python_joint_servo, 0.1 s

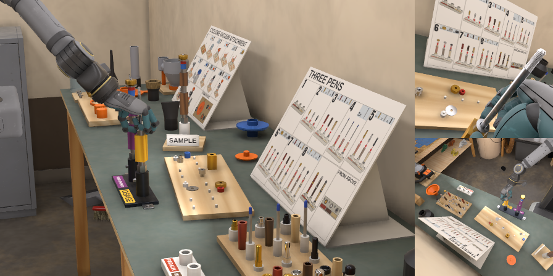R joints 74 41 19 93 46 23 -56, 419 -398 928, 23 24 -94, 77 -64 3, 10, tips 15 22 90, 15 53 92, 5 37 58. Torso joints 578. Base. Camera 132 -1833 1339, 28 92 -28, 96 -29 -1
arm.servo_j([1.292, 0.712, 0.332, 1.618, 0.811, 0.409, -0.977])
arm.gripper.move(0.010)
arm.move_thumb(0.015, 0.022, 0.090)
arm.move_index(0.015, 0.053, 0.092)
arm.move_middle(0.005, 0.037, 0.058)
torso.move(0.578)
base.move(0.000, 0.000, 0.000)

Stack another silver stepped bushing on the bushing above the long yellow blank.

arm.servo_j([1.291, 0.713, 0.331, 1.617, 0.811, 0.409, -0.977])
arm.gripper.move(0.016)
arm.move_thumb(0.014, 0.019, 0.091)
arm.move_index(0.014, 0.059, 0.092)
arm.move_middle(0.005, 0.037, 0.061)
